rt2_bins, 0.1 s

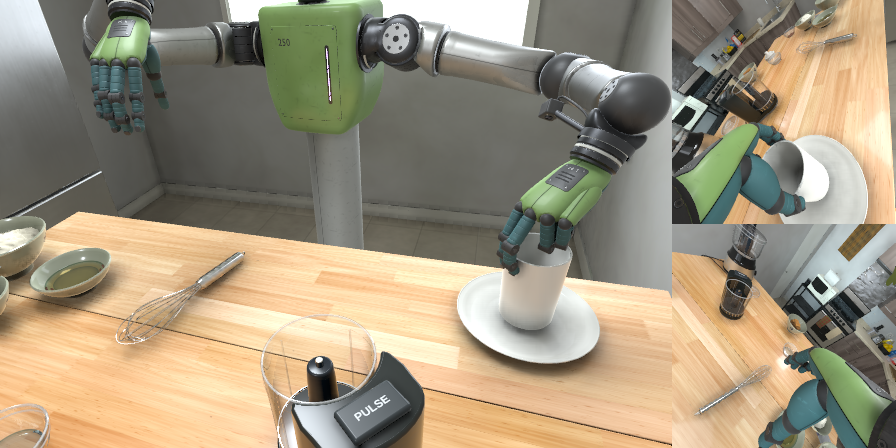R 588 0 313, 0 0 -100, 90 43 0, 96, tips 15 -12 123, 21 106 124, 4 106 125, -13 107 122, -28 104 102. L 485 570 123, 1 0 -100, -79 61 -1, 75, tips 15 -1 125, 24 -90 125, 6 -92 125, -10 -43 56, -22 -42 51. Camera 1043 566 484, -75 -42 -51, -45 89 -7

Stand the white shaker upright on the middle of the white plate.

0 128 128 128 128 128 128 0 128 128 128 128 128 128 128 128 128 128 128 128 128 128 128 128 128 125 128 128 128 94 127 132 128 128 125 128 128 126 128 128 128 128 128 128 128
